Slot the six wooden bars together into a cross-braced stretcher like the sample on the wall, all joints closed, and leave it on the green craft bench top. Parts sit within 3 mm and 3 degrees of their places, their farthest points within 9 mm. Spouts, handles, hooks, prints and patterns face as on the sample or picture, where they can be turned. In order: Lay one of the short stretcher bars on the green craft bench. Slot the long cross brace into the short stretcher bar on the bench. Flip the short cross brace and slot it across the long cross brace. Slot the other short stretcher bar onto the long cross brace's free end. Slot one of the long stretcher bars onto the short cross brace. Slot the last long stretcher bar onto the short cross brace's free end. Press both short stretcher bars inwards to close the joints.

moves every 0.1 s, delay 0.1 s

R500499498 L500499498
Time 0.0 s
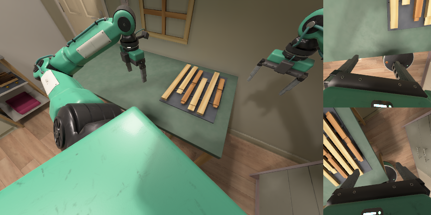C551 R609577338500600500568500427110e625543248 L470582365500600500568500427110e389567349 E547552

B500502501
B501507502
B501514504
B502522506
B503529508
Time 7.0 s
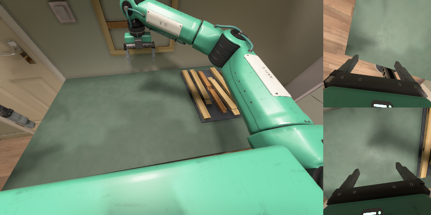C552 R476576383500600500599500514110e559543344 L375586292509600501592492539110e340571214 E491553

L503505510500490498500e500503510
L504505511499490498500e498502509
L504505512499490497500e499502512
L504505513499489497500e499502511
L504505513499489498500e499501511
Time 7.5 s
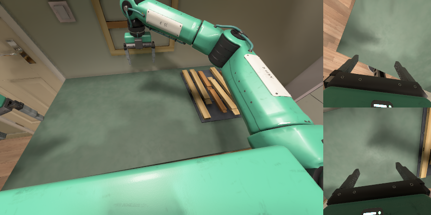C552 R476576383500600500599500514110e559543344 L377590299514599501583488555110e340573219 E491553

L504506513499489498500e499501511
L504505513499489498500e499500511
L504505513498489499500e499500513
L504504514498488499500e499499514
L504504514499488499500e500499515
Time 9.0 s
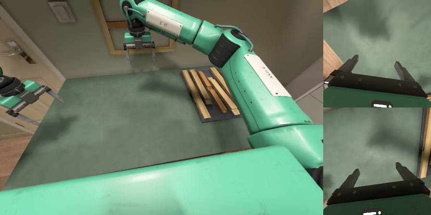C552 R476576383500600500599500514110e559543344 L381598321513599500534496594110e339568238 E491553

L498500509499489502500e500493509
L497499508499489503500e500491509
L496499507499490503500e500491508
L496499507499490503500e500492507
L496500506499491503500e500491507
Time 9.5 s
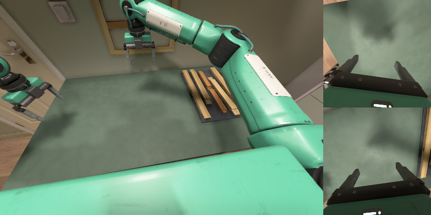C552 R476576383500600500599500514110e559543344 L379598327508600500513499599110e339562242 E491553

L496499505500492503500e500492505
L495498504500492502500e500493504
L495498504500492502500e500493504
L496499503500493502500e500493504
L496499503500494502500e500494504
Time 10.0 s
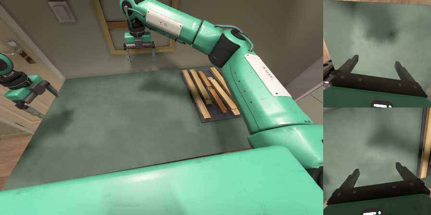C552 R476576383500600500599500514110e559543344 L376598330504600500497500600110e339557244 E491553

L496498502500494502500e500495504
L497498502500495502500e500496505
L498498501500496502500
L498498501500497501500
L499499500500498501500
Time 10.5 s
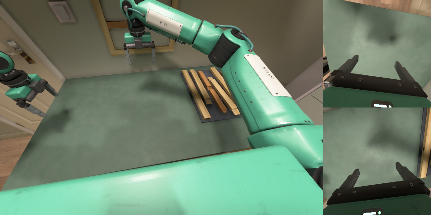C552 R476576383500600500599500514110e559543344 L374598331501600500488500599110e339556245 E491553

L500499499
Re497500500 Le500496502
hold
hold
hold
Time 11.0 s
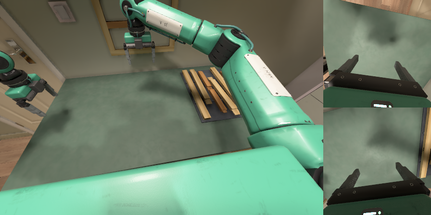C552 R476576383500600500599500514110e559543344 L373598331500600500487500599110e339554245 E491553

hold
hold
L502498499
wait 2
R512504502500500500495e509499500 L501498499500499500497
R524509505500500500486e520496500 L501498499500499500495
R536514509e529500500
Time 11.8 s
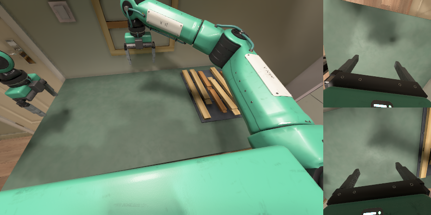C552 R478577383500600500599500514105e561543344 L373598331500600500486500599107e339554245 E491553

R543517511500500500491e533510500
R546519511e535515499
R546520511500500500491e535513497 L501499499500500500495
R546520511
R546519511500499500491
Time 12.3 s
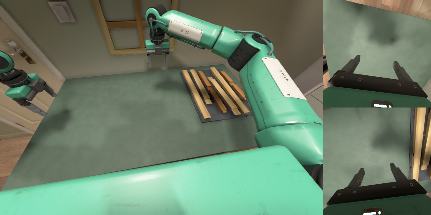C552 R501588389500600500599500514078e583548342 L373598331500600500486500599100e339554244 E491553

R547518512
R546519512500500500492 L501499499501500500495
R546519512
R546519511500500500491
R546519511
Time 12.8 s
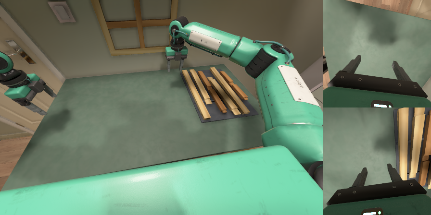C552 R523598395500600500599500515061e597553338 L373598331501600500486500599095e339554244 E491553

R543518511500500500496 L501498499500500501495
R535514508
R524509505
R512504502
hold
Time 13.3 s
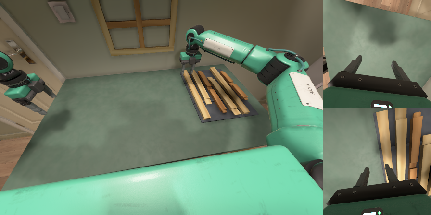C552 R543606400499600500599501515048e608557333 L373597331500600500486499599090e338554244 E491553

hold
hold
L501499499
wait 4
R501498499
hold
hold
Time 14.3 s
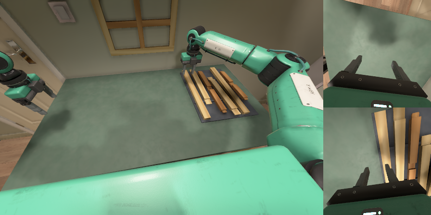C552 R544606401500600500599500515048e609557333 L373597331500600500486500599090e339554244 E491553

hold
R511506502
R522513505501500500500
R533519508
R538522511502500500500
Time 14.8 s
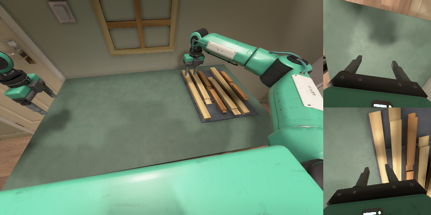C552 R552611403500600501599500515048e612559331 L373597331500600500486500599090e339554244 E491553

R540524511
R536523510502500500500
R527518507
R517515504
R507514502
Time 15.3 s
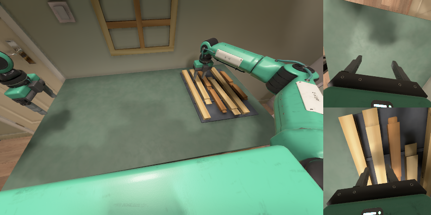C552 R568623408500600503599500514048e618564327 L373597331500600500486499599090e338554244 E491553

R502515500
R500515499
R500513500
R500508500
hold
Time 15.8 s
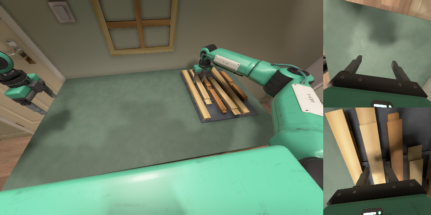C552 R568630408500600503599500515048e617567327 L373597331500600500486500599090e339554244 E491553

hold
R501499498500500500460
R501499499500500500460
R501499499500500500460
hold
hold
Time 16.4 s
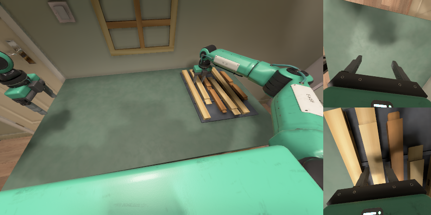C552 R569630408500600503599500515048e617567327 L373597331500600500486500599090e339554244 E491553

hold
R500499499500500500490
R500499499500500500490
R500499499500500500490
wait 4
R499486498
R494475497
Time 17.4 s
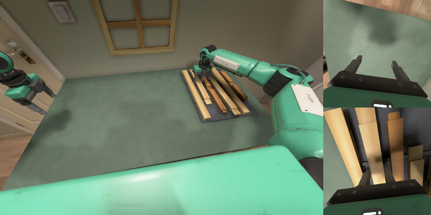C552 R568629408500600503599500515037e617566327 L373597331500600500486500599090e338554244 E491553

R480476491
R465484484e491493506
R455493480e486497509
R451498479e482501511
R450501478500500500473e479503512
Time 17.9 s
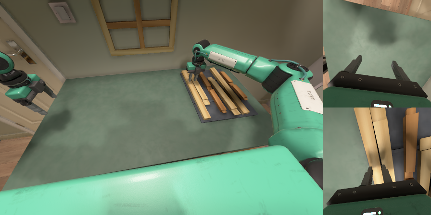C552 R549622400500600503599499515027e613563330 L373598331500600500486500599090e339554244 E491553

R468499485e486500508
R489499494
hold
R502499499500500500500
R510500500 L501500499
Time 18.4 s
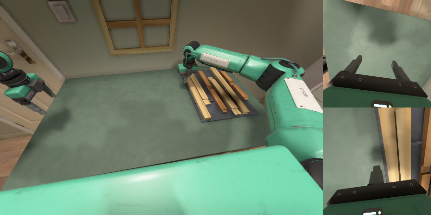C552 R541621397501600503599499514000e610562332 L373597331500600500486500599090e339554244 E491553

R523499501499499500500
R537499503
R547501504498498501500
R546504504
R537505503499499500500
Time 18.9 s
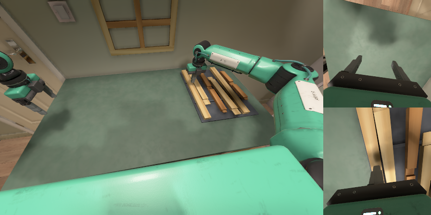C552 R560622399500600501599500517000e619563326 L373597331500600500486499599090e338554244 E491553

R522503501499499500500
R509500500 L500499499
hold
R500499499
hold
hold
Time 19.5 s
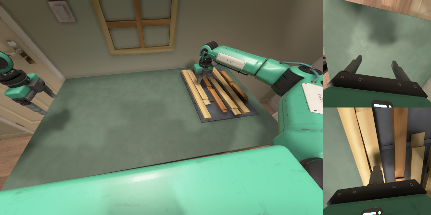C552 R565623399500600500598500518000e622563324 L373597331500600500486500599090e339554244 E491553

R500504499
R499509499
R499509499
R501506499
R504503500
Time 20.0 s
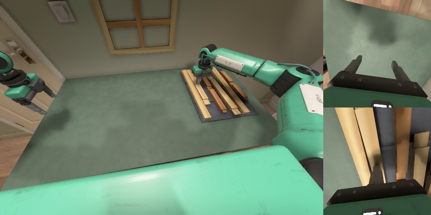C552 R565627399500600500598500518000e621564324 L373597331500600500486500599090e339554244 E491553

R506501500
R507500500
R508500500
R509500501
R509500501
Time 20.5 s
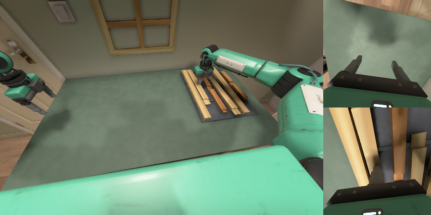C552 R569627400500600500598500518000e623565323 L373597331500600500486499599090e339554244 E491553

hold
hold
hold
R500492501500500500510
R500484503500500500528
R498483508
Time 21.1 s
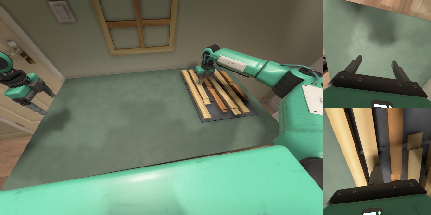C552 R570625400500600500598500518017e622563323 L373597331500600500486500599090e338554244 E491553

R496489512500499500521
R496492515
R497493514500499500500
R499495507
R500498501
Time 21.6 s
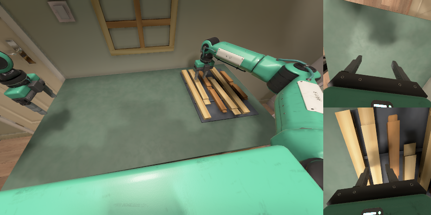C552 R568620407500600500598500519048e617562327 L373597331500600500486500599090e339554244 E491553

R501499499
hold
hold
R498508500503502500500
R496515500504504501500
